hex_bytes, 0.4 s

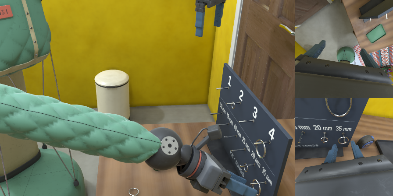R 213 521 505, 88 47 -5, 13 -35 -93, 43. L 188 305 951, 0 100 0, -59 0 -80, 110. Camera 1406, 0 50 86, 100 0 0

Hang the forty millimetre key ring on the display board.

93D8445CC7FE7F97FC7D17F77F97FA8008007FF000
